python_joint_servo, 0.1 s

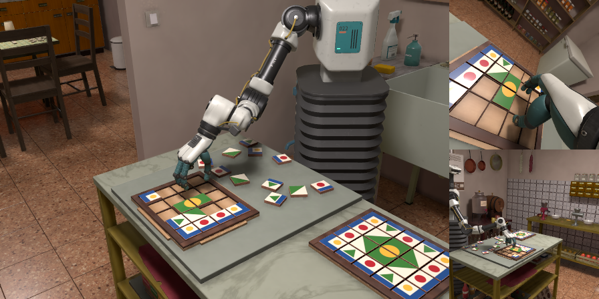R joints 26 27 82 -1 -81 45, 528 -496 80, 0 -1 -100, 63 -78 1, 60, tips 15 9 124, 24 84 126, 6 84 125, -10 41 66, -21 39 59. Torso joints 369. Base. Camera 1665 -304 751, -89 -8 -45, -7 100 -3
arm.servo_j([0.449, 0.477, 1.437, -0.017, -1.415, 0.786])
arm.gripper.move(0.060)
arm.move_thumb(0.015, 0.009, 0.124)
arm.move_index(0.024, 0.084, 0.126)
arm.move_middle(0.006, 0.084, 0.125)
arm.move_ring(-0.010, 0.041, 0.066)
arm.move_little(-0.021, 0.039, 0.059)
torso.move(0.369)
base.move(0.000, 0.000, 0.000)

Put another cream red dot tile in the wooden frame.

arm.servo_j([0.263, 0.538, 1.686, 0.039, -1.501, 0.870])
arm.move_thumb(0.015, 0.010, 0.124)
arm.move_index(0.024, 0.084, 0.125)
arm.move_middle(0.006, 0.085, 0.125)
arm.move_ring(-0.010, 0.040, 0.066)
arm.move_little(-0.022, 0.039, 0.059)
